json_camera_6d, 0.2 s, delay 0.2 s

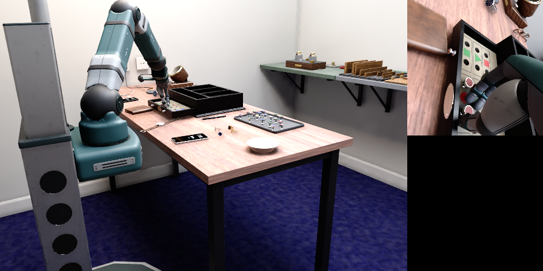R -183 -148 1651, 15 95 27, 1 -27 96, 18, tips 15 30 125, 21 63 126, 4 62 126. Base. Camera 419, -3 -95 -31
{"arm": {"position": [-0.183, -0.148, 1.651], "rotation": [-0.988, 0.145, 0.048, 0.007, -0.272, 0.962], "gripper": 0.018, "thumb": [0.015, 0.030, 0.125], "index": [0.021, 0.063, 0.126], "middle": [0.004, 0.062, 0.126]}, "base": [0.000, 0.000, 0.000]}

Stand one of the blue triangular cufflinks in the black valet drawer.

{"arm": {"position": [-0.178, -0.166, 1.638], "rotation": [-0.988, 0.146, 0.049, 0.007, -0.272, 0.962], "gripper": 0.027, "thumb": [0.015, 0.026, 0.125], "index": [0.021, 0.068, 0.126], "middle": [0.004, 0.067, 0.126]}, "base": [0.000, 0.000, 0.000]}
